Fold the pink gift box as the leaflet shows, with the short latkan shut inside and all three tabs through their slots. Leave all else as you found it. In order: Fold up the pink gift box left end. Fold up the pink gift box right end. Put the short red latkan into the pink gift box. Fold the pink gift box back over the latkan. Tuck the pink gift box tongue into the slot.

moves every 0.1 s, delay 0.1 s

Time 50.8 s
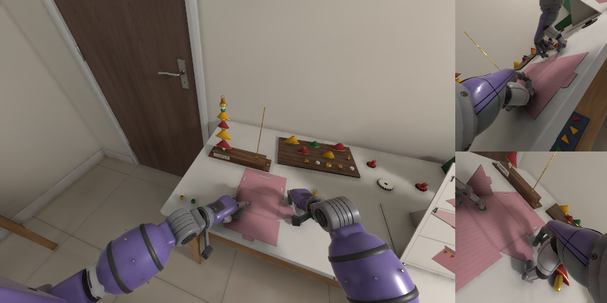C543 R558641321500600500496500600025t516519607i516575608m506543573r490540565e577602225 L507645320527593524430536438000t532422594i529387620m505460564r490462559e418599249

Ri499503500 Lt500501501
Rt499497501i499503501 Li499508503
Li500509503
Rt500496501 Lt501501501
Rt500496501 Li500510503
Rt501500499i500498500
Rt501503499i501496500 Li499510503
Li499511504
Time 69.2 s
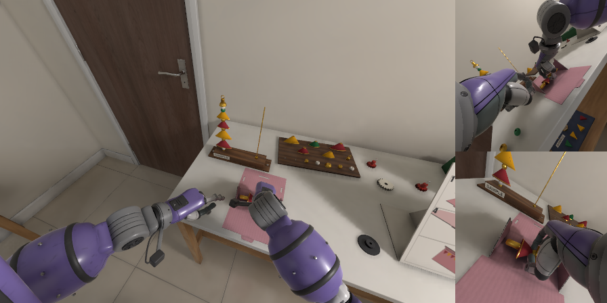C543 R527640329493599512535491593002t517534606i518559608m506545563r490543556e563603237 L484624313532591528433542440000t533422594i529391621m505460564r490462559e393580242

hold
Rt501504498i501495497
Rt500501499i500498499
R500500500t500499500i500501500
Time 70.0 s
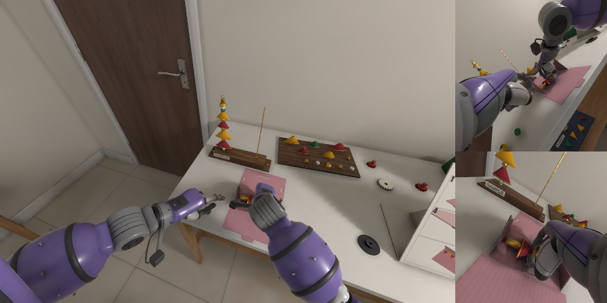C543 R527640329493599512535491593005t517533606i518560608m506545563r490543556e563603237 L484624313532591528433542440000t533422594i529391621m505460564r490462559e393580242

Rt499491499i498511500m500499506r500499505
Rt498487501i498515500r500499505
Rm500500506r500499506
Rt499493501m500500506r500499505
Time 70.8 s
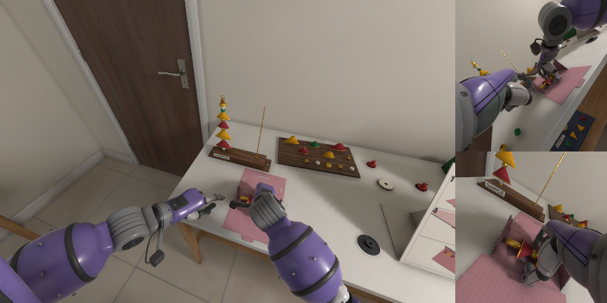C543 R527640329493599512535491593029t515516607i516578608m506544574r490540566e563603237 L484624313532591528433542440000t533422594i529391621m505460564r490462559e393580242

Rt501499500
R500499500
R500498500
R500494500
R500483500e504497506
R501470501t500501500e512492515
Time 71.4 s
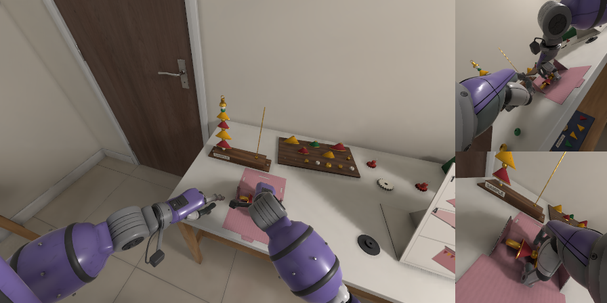C543 R527639329493599512535491593030t516515607i516578608m506544574r490540566e563603237 L484624313532591528433542440000t533422594i529391621m505460564r490462559e393580242

R505461507497500500500e513488524
R512459515494499500500e509485531 L502500500
R522470528489497500500e506479539 L511500502499500501500
R530487539485496500500e510470546 L523499504499500502500
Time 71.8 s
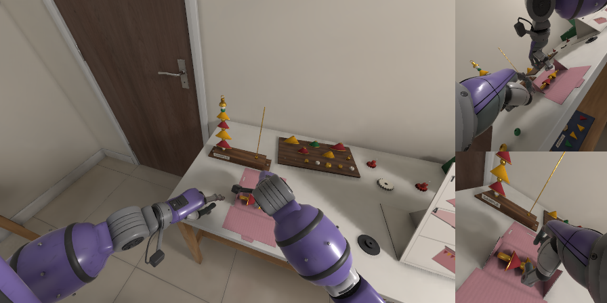C543 R529625332493599508535494593029t516516607i516578608m506544574r490540566e567599246 L485624313532591528433542440000t533422594i529391621m505460564r490462559e393580242

R535496545483496501500e511461550 L535498506498500503500
R536499543483497501500e505461546 L542498506497500503500
R531505538486497501500 L545498505497500503500
R522514528490497501500 L541502505498500503500
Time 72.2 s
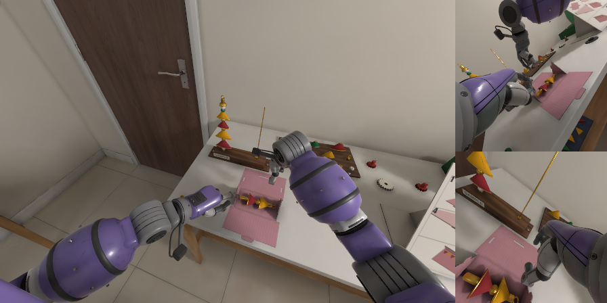C543 R543621348493599485530517594029t516516607i516578608m506544574r490540566e571585265 L497624315528592525431538438000t533422594i529391621m505460564r490462559e405591247

R512519516495498500500 L531510503
R505521506 L519520502499501501500
R501515500 L507522500
L501518501
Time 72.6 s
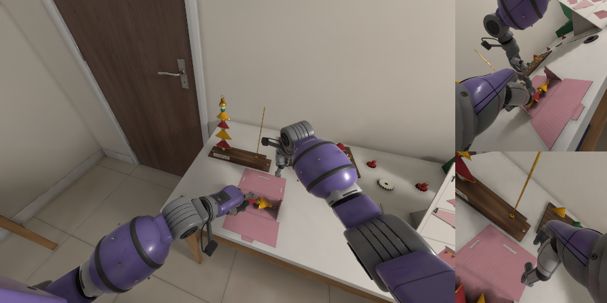C544 R549628355493596475527526593029t516516607i516578608m506544574r490540566e567578272 L510628316525594523430534438000t533422594i529391621m505460564r490462559e418599250

L500511499
L500504500
hold
hold
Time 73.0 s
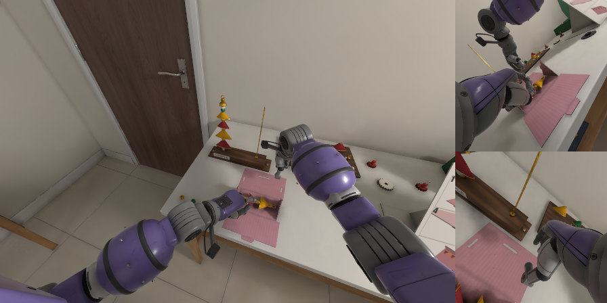C543 R549629355493597475527525593029t516516607i516578608m506544574r490540566e567579272 L511633317526594523429534438000t533422594i529391621m505460564r490462559e419599250

hold
R499510500 L500512500500499500500
R499519501499501501500 L500523499
R499523500 L500526499
R500517500500500500500 L499520499
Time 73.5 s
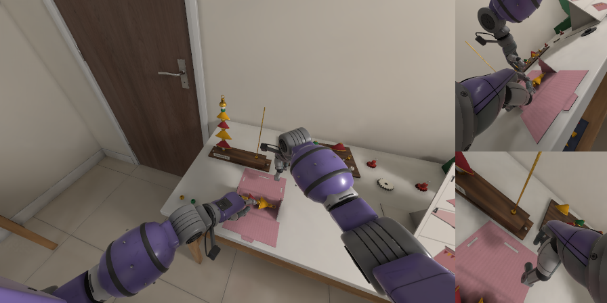C543 R549633355493596475528526592029t516516607i516578608m506544574r490540566e566579272 L511638317525594523430534437000t533422594i529391621m505460564r490462559e420600248

R500515499 L499517499
R500511499 L499513499
R499507500 L499508499
L499506499
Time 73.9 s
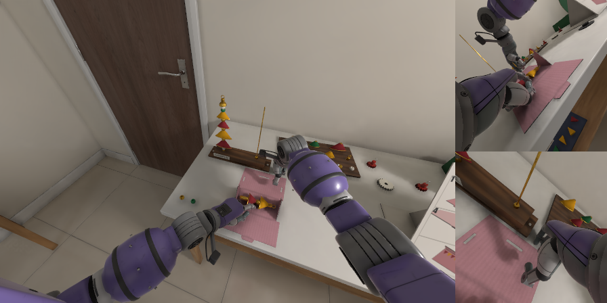C543 R549639355493596475528526592029t516516607i516577608m506544574r490540566e564580272 L511644317526594523430535438000t533422594i529389621m505460564r490462559e421601247

hold
hold
R498502497i500502501
R497502494 Lt500501500i500504502
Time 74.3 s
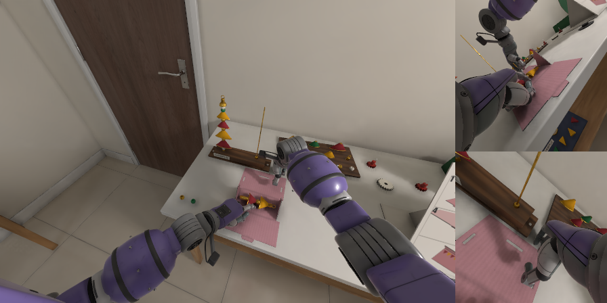C543 R549640356493597476528526593029t516516607i516577607m506544574r490540566e564580272 L511645317527593524431536438000t533421594i529387620m505460564r490462559e421601247

R497503493
R498503494 Li500505503
R499503495i500500501 Lt500501501i500506503
R500502497
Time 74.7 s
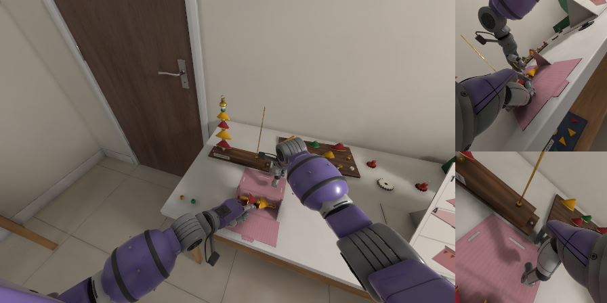C543 R548640354493597476528525593030t516516607i516579607m506544574r490540566e565582270 L511645316527593524431536438000t533422594i529387620m505460564r490462559e421601246

R500498498 Li500505502
R500493497i500498501
R500487497500500500500i500496500
R499483496501500500500 Li500505502
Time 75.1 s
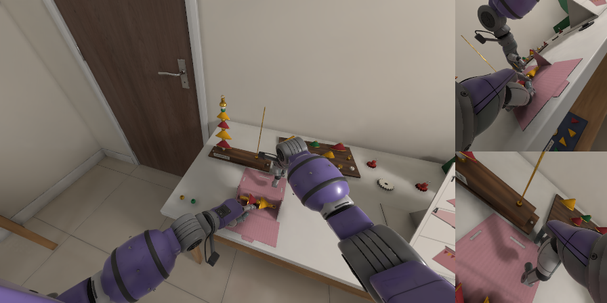C543 R548638353493597475528526593031t516516607i516581609m506544574r490540566e566582269 L511644316527593524431537438000t533422594i529388621m505460564r490462559e421601246

R497479493503500499500i501494499 Lt500499500
R496476489504500499500
R494474483505500499500i501493498e515507486 Li499506502
R491473478506500498500i501492498
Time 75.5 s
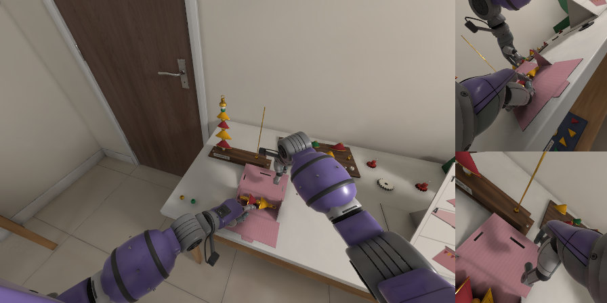C543 R547630351494598480528521594031t516516607i515582609m506544574r490540566e569584267 L511644316527593524431537438000t533422594i530388621m505460564r490462559e421601246

R489476473507500498500i501492498 Li499506502
R487482469507499498500i501492498 Lt500501500i499507502
R486488466506499498500i501492499 Li499508502
R485493463506499498500
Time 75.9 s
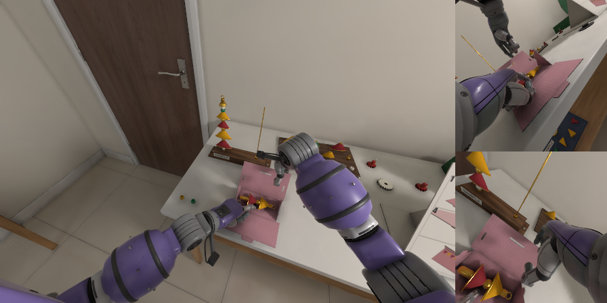C543 R544618342497600492529509595029t516516607i516578606m506544574r490540566e575588259 L511644316528593524431537438000t533422594i529389621m505460564r490462559e421601246

R486498464504500498500
R487503467502500499500i500499502 Li499508503
R490507474i499502503 Li499509503
R493510481i499504504
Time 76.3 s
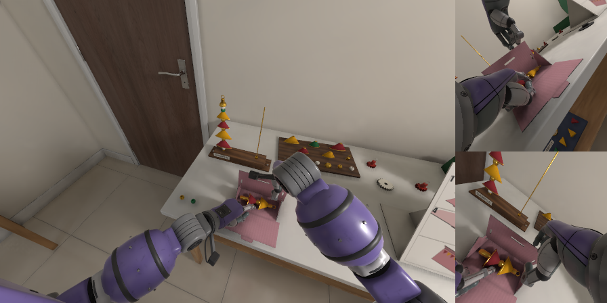C543 R538615328499600500529500596026t516516607i517571605m506544574r490540566e577594249 L511644317527593524431537438000t533422594i529389620m505460564r490462559e421601247

R495511487i499505504
R496512489i498507504e502502493
R496511490i498510505 Li498509503
R496511491i498512505
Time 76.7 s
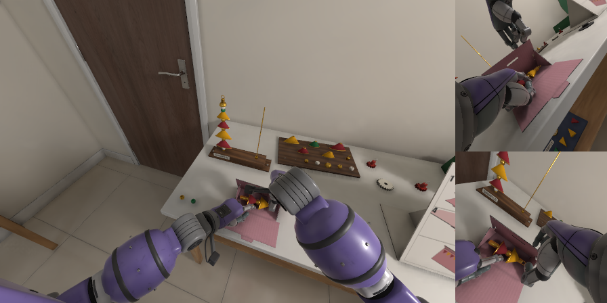C543 R536617322499600501529499596025t516516607i517569605m506544574r490540566e577596245 L511644317527593524431536438000t533422594i529389621m505460564r490462559e421601247

R497511491i497514506 Li498510504
R497505492i499506501
R498502494i500502500
Ri500499499
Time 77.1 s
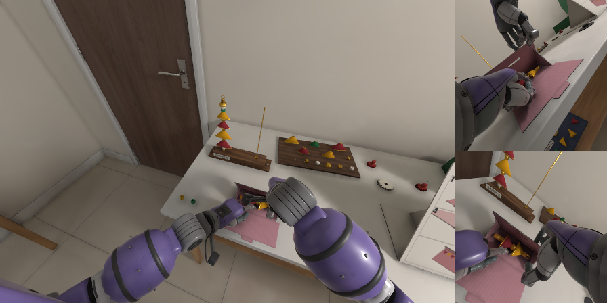C543 R534621317499600500529500596032t516516607i515583610m506544574r490540566e577597242 L511644317528593524431537438000t533422594i529390621m505460564r490462559e421601246

R500501500i501497498
Ri501495498
Ri501494498 Li499509503
Ri501494498
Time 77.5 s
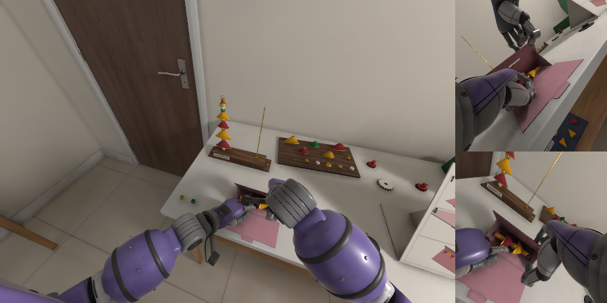C543 R534621317499600499529501596032t516516607i515583609m506544574r490540566e577597242 L511644317528593524431537438000t533422594i529390622m505460564r490462559e421601246

Ri501493499
Ri501493499
Li499509502
Ri501494499
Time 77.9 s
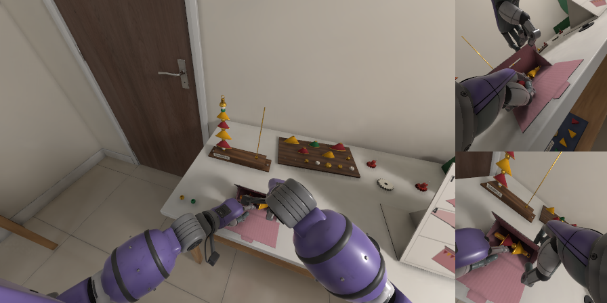C543 R534621317499600499529501596030t516516607i516579608m506544574r490540566e577597242 L511644317528593524431537438000t533422594i529390622m505460564r490462559e421601246

hold
R499501499
R499501498500501500500 Li498510503
Ri500496499
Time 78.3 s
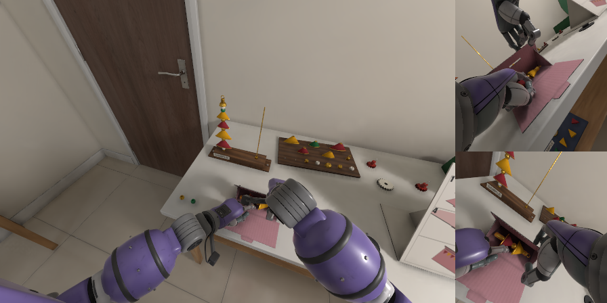C543 R534621317499600500529501596029t516516607i516578608m506544574r490540566e577597242 L511644317528593524431537438000t533422594i529390621m505460564r490462559e421601246

hold
Li498511504
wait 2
R502501500504500499500t500506500i500499500 L500502501i498510503
R504501501508501499500t500506499 L501498502
R507501502512501499500i500500501 L502494502i498509503
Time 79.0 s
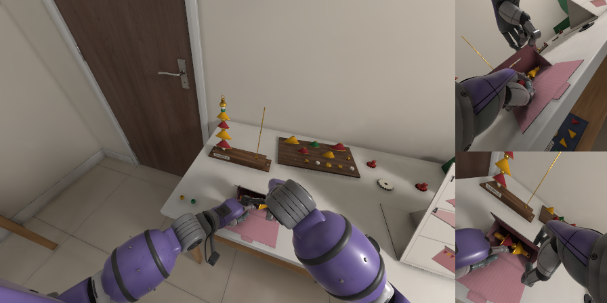C543 R535621317500600502530499595028t516517607i516578607m506544574r490540566e578597241 L511644317528593524431537438000t533422594i529391622m505460564r490462559e421601247

R508500503515501499500i500501500 L501489502i498506502
R509500504517501498500i500501500 L501483501i499504501
R508500504517501498500t501501500 L500480500500499500500i501495499
R508501504516501499500t500498500i500497499 L499482495501497497500i502492497
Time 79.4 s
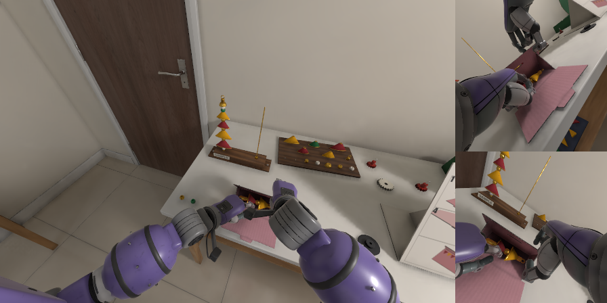C543 R538621319502598521531479593023t516522606i516578608m506544574r490540566e581598233 L512639317526594523430535437000t533422594i527400624m505460564r490462559e421601248

R508501504516501499500t500502499i501493498m500500498r500501498e509499482 L497484489502494493500i502492497
R507501503514500499500t500501500i500495500m500500501r500501500 L495483482503491489500i501495498
R506500502512500499500i500496501 L494481479504488487500
R505501502509501499500i500496501r500500501 L493480478505488487500
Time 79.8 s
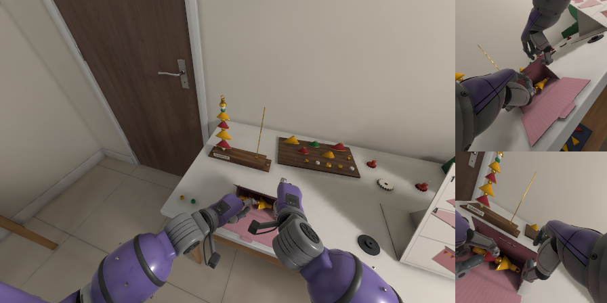C543 R541621321504591542531459585020t517523606i517573606m506544573r490541565e584598226 L511632313532590528439542433000t533422594i529391621m505460564r490462559e421601238

R504501502507501499500t501502500i501495500 L493480479505488487500
Ri501495500 L494482481504489488500
Rt500503500i500495500 L495484483504490490500
Rt500503500i500495500 L496488487503492492500
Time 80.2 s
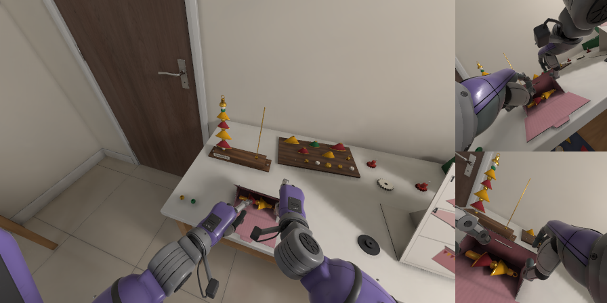C543 R543621322505586551532450581016t517524606i517568607m506544575r490541566e585599223 L508624306542582538457555428000t533422594i529390621m505460564r490462559e426601215

Rt500503500i500495500 L497492491502494494500
Rt500503500i500495500 L499495495
Rt500503500i500495500
Rt500503500i500495500
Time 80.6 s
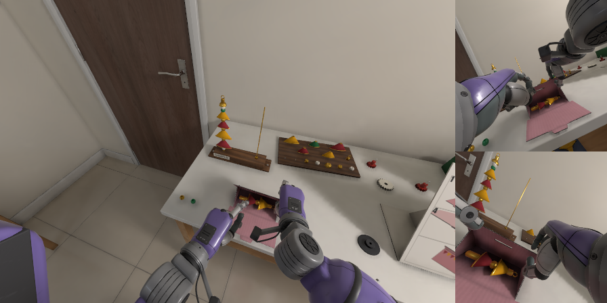C543 R543621322505586551532450581009t517529606i518562608m506544575r490541566e585599223 L507619301546576546471561426000t533422594i529390621m505460564r490462559e431598203

Rt500503500i500495500
Rt500503500i500495500
Rt500504500i500495500
Ri501495500
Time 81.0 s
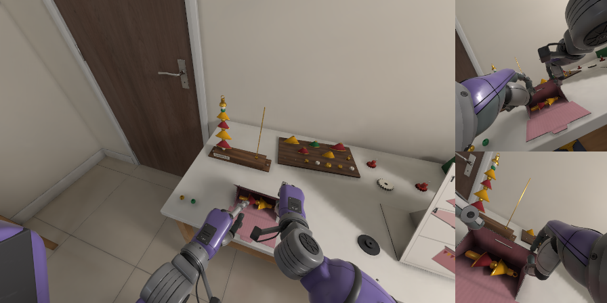C543 R543621322505586551532450581003t517532606i518557608m506544575r490541566e585599223 L507619301546576546471561427000t533422594i529390621m505460564r490462559e431598203

Rt500504500 Lt499508510i497501501m500500501
Rt500504500 Lt497531526i493502502m500499503r500500501
Rt500504500 Lt491560531i491503502m501498507r500499504
Rt500500499i500498499 Lt487573521i491504502r500499505
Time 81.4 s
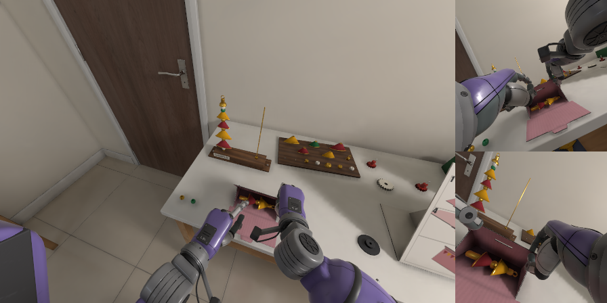C543 R543621322505586551532450581000t517536607i519552608m506544575r490541566e585599223 L507619301546576546471561426000t532431605i526390622m505460565r490462559e431598203

Rt501504497i501493496m500500498r500500498 Lt486557506i492503501m501499505r500499505
Rt502508494i502490493m500500497r500500497 Lt490536497m500498504r500498504
Rt502511494i502490493m500500497r500500497 Lt494517496i498501500
Rt501512494i502489493m500500497r500500497
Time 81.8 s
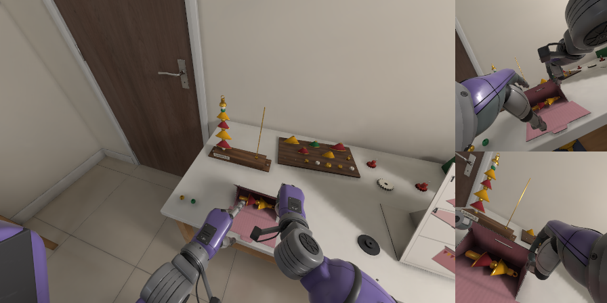C543 R543621322505586551532450581000t517537606i519550608m506544573r490541564e585599223 L507619301546576546471561427063t517504625i515394624m506458572r490461565e431598203

Ri502489492m500500497r500500497 Le497500502
Rm500500497 Le491500506
Rt501512493m500500497r500500497 Le486500511
Ri502488492m500500497 Le483500514
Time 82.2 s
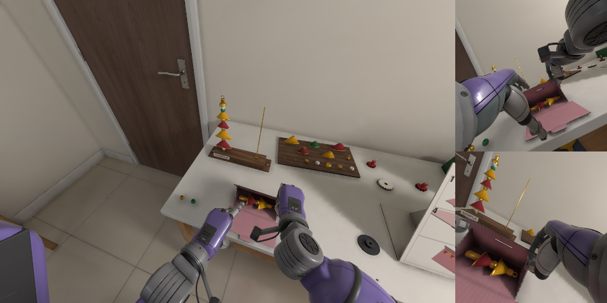C543 R543621322505586551532450581000t518538606i520550608m506544569r490541561e585599223 L507619301546576546471561426070t515512623i515397625m506456574r490460566e430598204

Le483500515
Rm500500497r500501497 Le482499517
L501501500t500491502i500505501e486499515
L503504499t500486502i500510501e496501508
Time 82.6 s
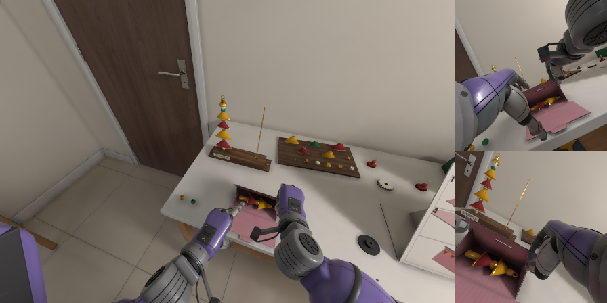C543 R543621322505586551532450581000t518537606i519550608m507544566r490541558e585599223 L507619301546576546471561426070t515512623i515397625m506456574r490460566e423598211

Rm500501498r500501499 L506506498500499500500t501485499i500511500e505503500
L508506498t500489496e509503496
L507506499t500492491i500507491e510502496
R501499502498500501500 L507507499t500489484i500511484
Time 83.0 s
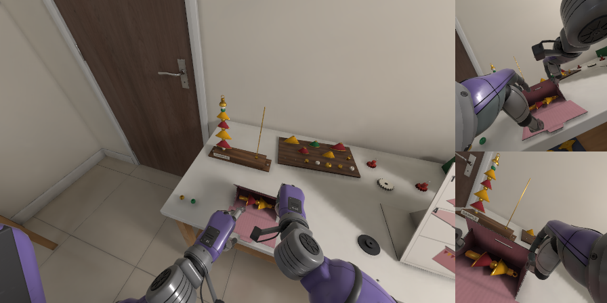C543 R543621322505586551532450581000t517537606i519550608m507545563r490542556e585599223 L509621300545576546472562426048t515496623i515410626m506456574r490460566e423598212

R501498504495500502500 L507507499t501490486i501511483
R503497506493500503500 L507507499t501492491i501509490
R503497508491500504500 L506507499t500497498i500501500
R504496509489500504500 L506507498t500501499i500502499
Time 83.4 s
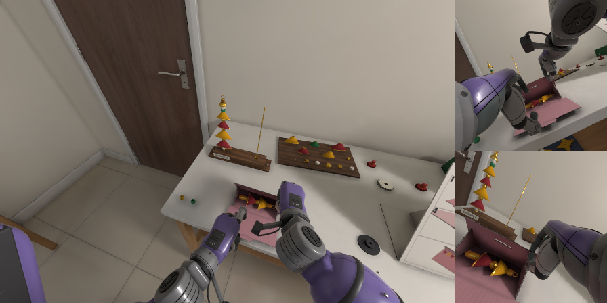C543 R543620324503589546533455583000t517537606i519550608m507545563r490543556e585598225 L512624300545576546472562426029t516483608i516423608m506456574r490460566e427600210

R503496509489500504500 L506506498t500498499
R503497508491500503500 L505504499t500494498i501507496m500500499r500500499
R502498507492500503500 L504504499500499500500t500499500i500501500m500500501r500501500
R502498505494500502500 L504504499t500499500i500502500m500500501r500501500
